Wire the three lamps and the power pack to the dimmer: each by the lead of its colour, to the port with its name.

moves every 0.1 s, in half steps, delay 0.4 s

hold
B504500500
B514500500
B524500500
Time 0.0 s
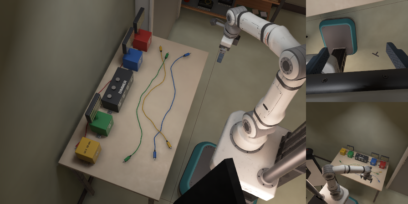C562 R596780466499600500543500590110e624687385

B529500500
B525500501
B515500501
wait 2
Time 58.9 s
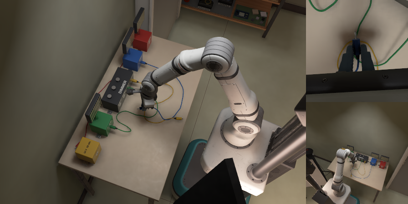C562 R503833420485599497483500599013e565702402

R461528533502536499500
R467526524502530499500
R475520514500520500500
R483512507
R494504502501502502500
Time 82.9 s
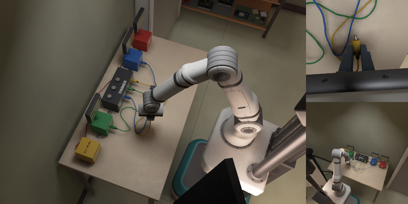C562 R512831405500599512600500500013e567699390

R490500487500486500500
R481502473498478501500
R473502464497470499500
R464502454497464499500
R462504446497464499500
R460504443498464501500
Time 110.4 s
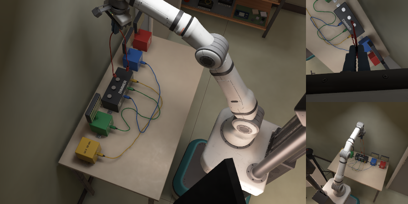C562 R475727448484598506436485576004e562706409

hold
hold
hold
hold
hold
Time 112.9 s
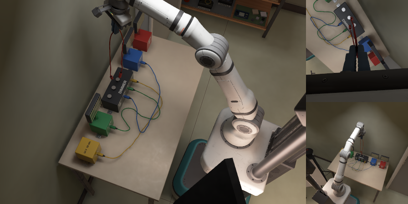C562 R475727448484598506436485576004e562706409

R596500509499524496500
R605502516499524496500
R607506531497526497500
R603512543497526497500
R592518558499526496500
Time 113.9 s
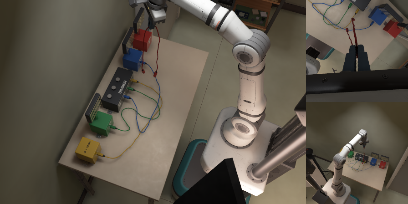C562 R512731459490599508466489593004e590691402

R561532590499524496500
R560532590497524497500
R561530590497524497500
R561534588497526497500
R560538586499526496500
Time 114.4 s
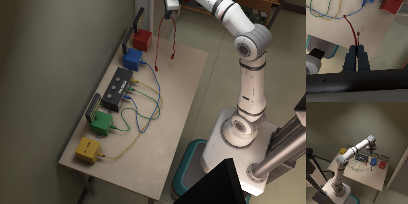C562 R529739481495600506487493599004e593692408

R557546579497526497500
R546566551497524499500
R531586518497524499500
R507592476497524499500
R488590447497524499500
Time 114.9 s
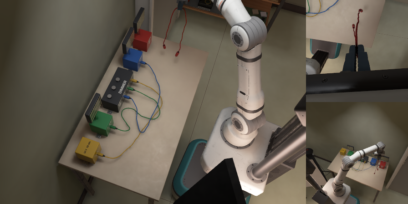C562 R544748504498600504509496600004e592696421

R477586432499518498500
R476582428499512498500
R476580428
R476580430
R476582428
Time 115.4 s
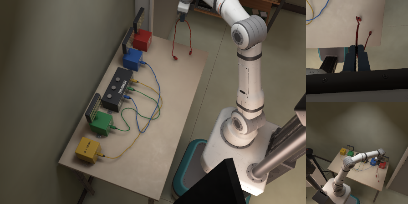C562 R548770502499600501530499595004e593697423

R476582428
R476582428
R476580430
R476582430
R475582430
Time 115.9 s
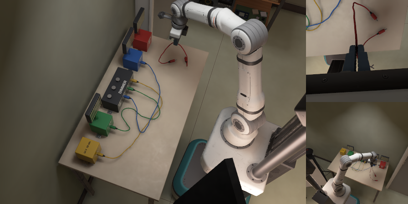C562 R541791484500600501534499594004e592695416

R476582428
R476582428
R476582430
R476584430
R478586433
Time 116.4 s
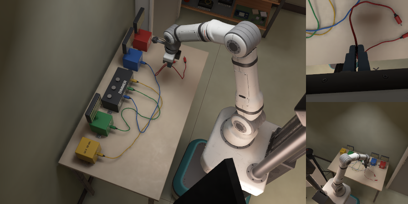C562 R535812466500600501534499594004e586696414

R480588439
R483584451
R487574462
R492554475
R496534484
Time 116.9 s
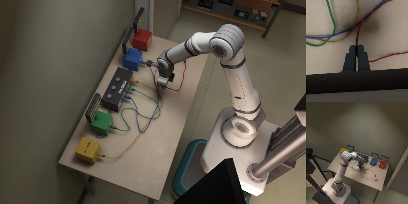C562 R529832450500600501534499594004e574701415

R500516494
hold
hold
hold
R500498500500500500522
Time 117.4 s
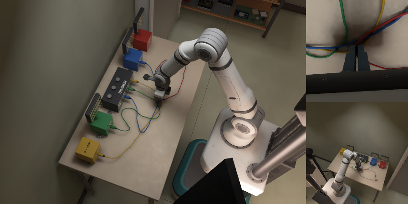C562 R526849441500600500534500594004e562708418

hold
R500500500
hold
hold
hold
hold
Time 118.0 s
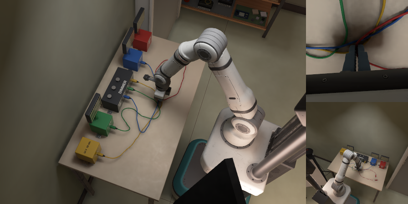C562 R526849441500600500534500594004e562709418

hold
R500496500
R500490500
R500484504500502500500
R501478508500506500500
R503474514501516502500
R505472517501526502500
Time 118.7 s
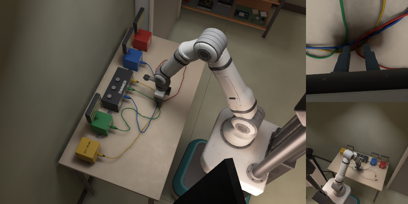C562 R526849441500600500534500594026e562709418

R507476523501534502500
R507480528501538502500
R508484531501540502500
R509486533503540501500
R507488534503540501500
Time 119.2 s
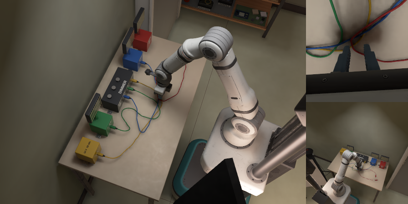C562 R527843444499600501546500589026e566706417

R507490534503540501500
R507490534503540501500
R510492535503538501500
R509494533503538501500
R510496535503540501500
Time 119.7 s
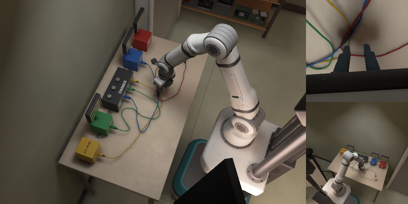C562 R529839452498600502574500567026e570704419

R508496536503540501500
R510496535503540501500
R509496533503540501500
R509496533503540501500
R510496535504540500500
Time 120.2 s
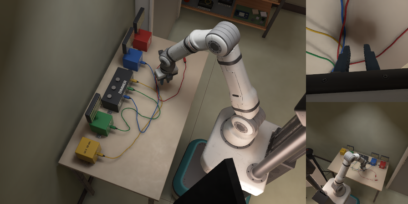C562 R531837461498600505593500537026e572704422

R510496535504538499500
R508496536502538499500
R508496536502540499500
R510496535504540499500
R509496533504540499500
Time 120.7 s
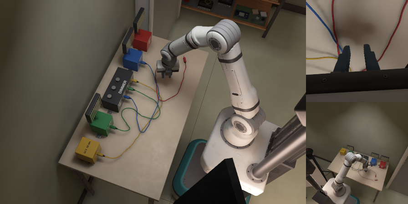C562 R533837470500600508600500503026e573705425

R510496535504540500500
R510496535502540499500
R510496535502538499500
R508496536504538499500
R508496536504540499500
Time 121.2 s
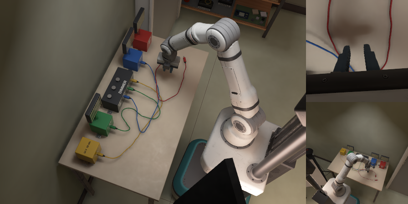C562 R535836479504600509595499468026e574707429

R509496533502540499500
R510498535502540499500
R511498534503540497500
R509498533503540497500
R507498534501538497500
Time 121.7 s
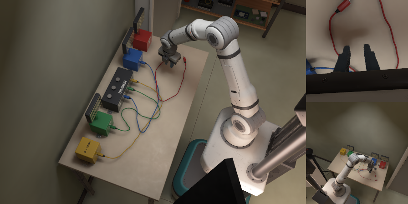C562 R538835488508599509578500437026e574709433

R510502535501540497500
R510504535501540497500
R509506533502540499500
R509508533501538497500
R508514531501538497500
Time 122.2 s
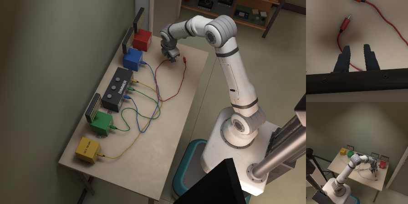C562 R540834496512599506551499414026e574713438

R507520528501540497500
R506522519501540497500
R504522511501538497500
R502518506501528497500
R501512502502520499500
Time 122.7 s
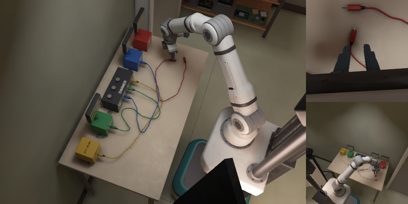C562 R542836504515599503521499402026e573719445

hold
R499502498500504500500
hold
R500500500
hold
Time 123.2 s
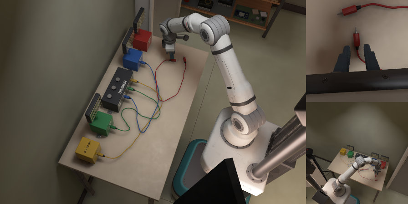C562 R543841507517598499491500400026e572724449

R502504499
R502512499
R503526501
R505536502
R507540502
R506540500
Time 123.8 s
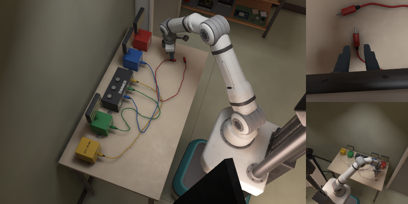C562 R543841507517598498491500400026e572724449

R506530498
R504518499
R502508499
hold
hold
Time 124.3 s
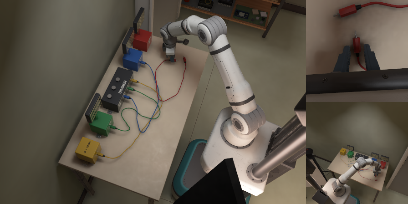C562 R544850507518598498491500400026e570729453

hold
R500498500500498500475
hold
hold
hold
hold
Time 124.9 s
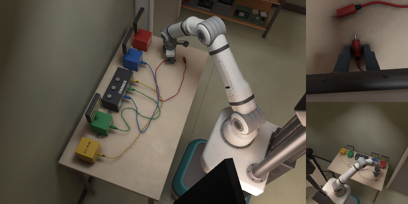C562 R545853507518598498491500400026e570730453

hold
hold
hold
R500494500
R500486500500498500500
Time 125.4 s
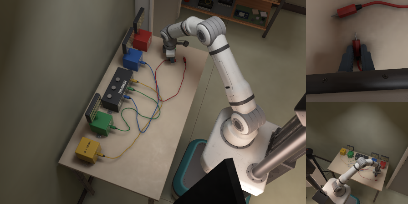C562 R545853507518598498492500400014e570730453

R499474498500490500500
R498464494500480500500
R494454490500470500500
R491450482500464500500
R486454475500462500500
R483460468500460500500
R478468461498460501500
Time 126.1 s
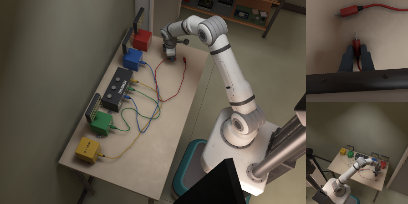C562 R544848507518598500498500400013e571727451

R476474456498460501500
R473482455500462500500
R473488453500462500500
R473494453500460500500
R474496452498460501500
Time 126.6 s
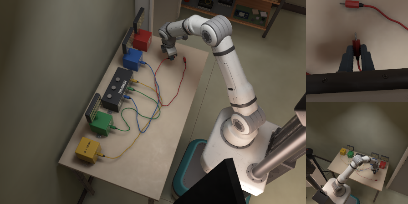C562 R540837500516598506532500405013e571717442

R474498450498460501500
R472498451500460500500
R472498451500462500500
R472498451500462500500
R474498450498460501500
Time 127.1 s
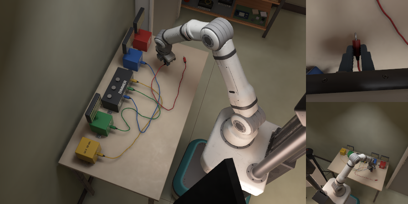C562 R534835488514598511563500422013e570712433

R473496453498460501500
R474498450500460500500
R472498451500462500500
R474498450500462500500
R473498453498460501500
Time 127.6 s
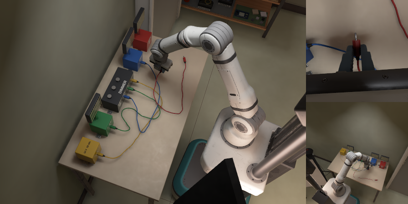C562 R526834475509598515586500449013e568709425

R472498451498460501500
R472498451500460500500
R474498450500462500500
R474498450500462500500
R472498451498460501500
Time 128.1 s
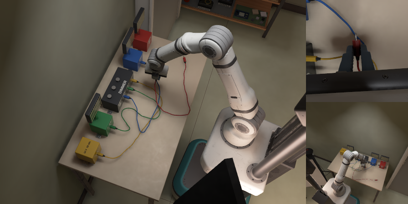C562 R519834463503598517598500481013e566706418

R472498451498460501500
R474498450500460500500
R474498450500460500500
R472498451500460500500
R473498453498462501500
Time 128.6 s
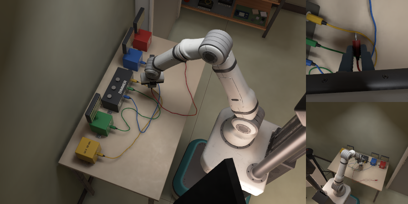C562 R512833450497598517599500516013e565704412

R471500453498462501500
R469500454498460501500
R465504456500460500500
R464508458500462500500
R461514462500462500500
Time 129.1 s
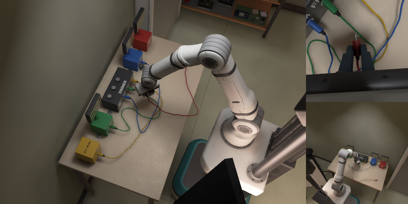C562 R506833439492598516588500547013e563704406

R458518469498460501500
R455522479498460501500
R456526487500462500500
R459526495501464502500
R466524501501470502500
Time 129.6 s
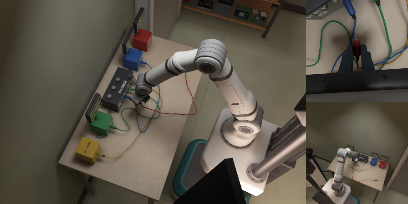C562 R496835427487598511565500576014e559706402

R476518505500482500500
R484512504500492500500
hold
hold
hold
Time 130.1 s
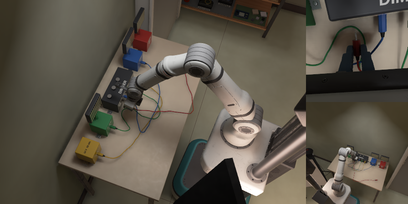C562 R485841424483598506537500593014e551712403

hold
R496500500
R486498503
R460500514
R442500521
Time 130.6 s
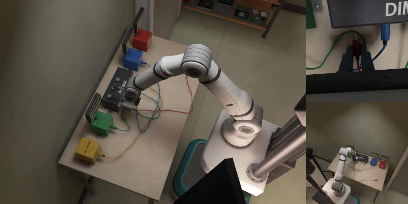C562 R483842424483598506534500594014e549714404

R464500512
R494500502
R502500499
R504498499
hold
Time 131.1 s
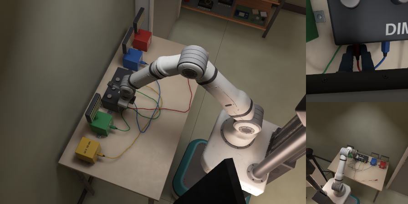C562 R477842426486599505534500594014e546717405

hold
R500498500
hold
hold
hold
R502500499500500500512
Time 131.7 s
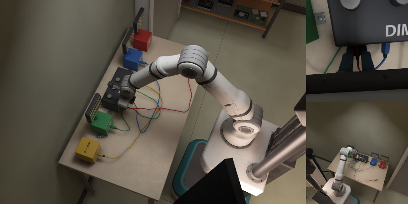C562 R477843426483598506534500594013e547717405

hold
hold
R500498500
hold
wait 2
R507490497
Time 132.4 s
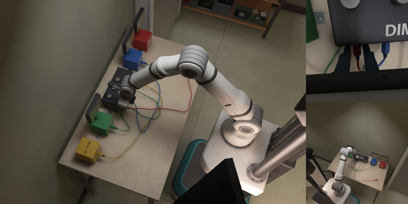C562 R478843426483598506534500594026e546717405

R516480498
R536462503500504500500
R553454514500510500500
R570454535500516500500
R580466554500522500500
R582482571500524500500
R579492579500524500500
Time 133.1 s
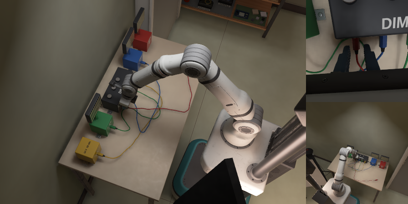C562 R481839426483598506535500594025e550713404

R576498582499524498500
R576500582499524498500
R575502580502524499500
R577502579502524499500
R576500582500524500500
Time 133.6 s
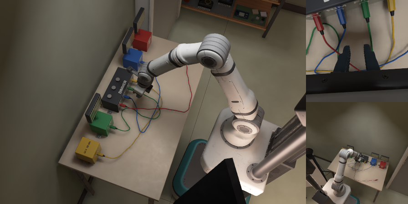C562 R500831440484598509551501586025e564704409

R576500582499524498500
R576500582501522497500
R576502582502522499500
R576502582500524500500
R576502582500524500500
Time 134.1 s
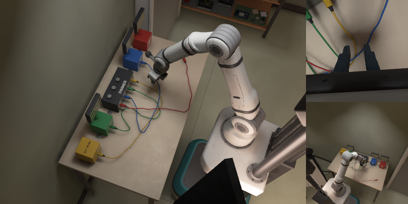C562 R520832461486598511568501573025e573702418

R576502582501524497500
R575502580502524499500
R576506582502524499500
R574512578500524500500
R563526567499524498500
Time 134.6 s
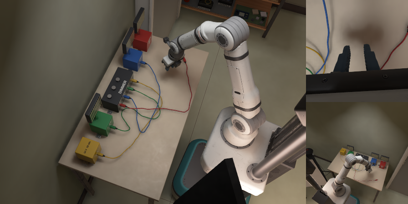C562 R539832482489598514582501558025e581703428

R549538552500522500500
R530538531502518499500
R514530514502512499500
R503514503
R500506500500502500500
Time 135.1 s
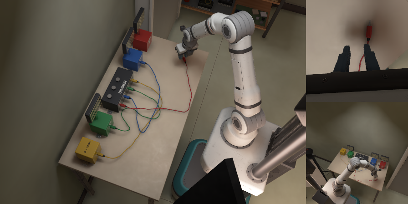C562 R558835502493599515592501539025e588707439

hold
hold
R500504500
R500512500
R501526502
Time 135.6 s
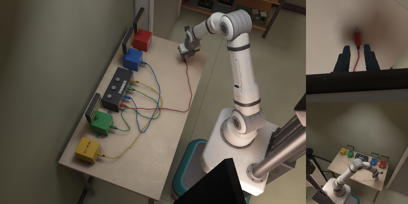C562 R562841506494599516595500531025e588711444

R500536506
R500542506
R498540507
R500532504
R499520503
